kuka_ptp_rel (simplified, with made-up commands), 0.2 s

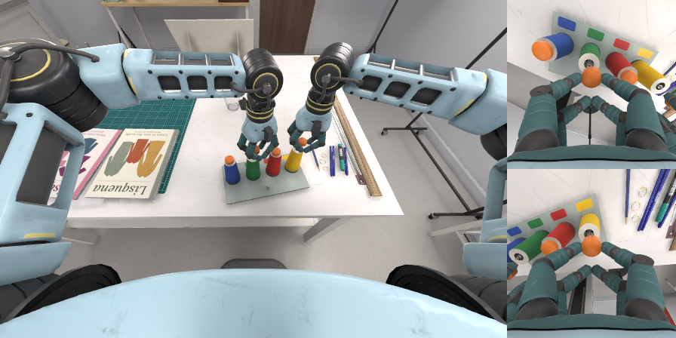R joints 100 43 -97 105 -83 88 -24, 458 -150 167, 0 0 -100, -8 -100 0, 23, tips 19 -19 131, 19 20 131, -19 7 127, -19 -7 127. L joints 104 14 -99 94 -77 83 18, 428 -15 169, -1 0 -100, 50 -87 0, 23, tips 18 19 131, 19 -20 131, -19 -7 127, -19 7 127. Torso joints 720. Base. Head 0 57. Camera 124 -1 556, 54 0 -84, 0 -100 0

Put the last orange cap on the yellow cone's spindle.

R: PTP_REL {A1 -0.64, A2 -0.30, A3 -0.26, A4 0.02, A5 -0.80, A6 -0.77, A7 0.29}
R: GRIP(7.9)
L: PTP_REL {A1 -0.50, A2 0.42, A3 -0.49, A4 0.37, A5 -0.64, A6 -0.56, A7 -0.08}
L: GRIP(7.5)
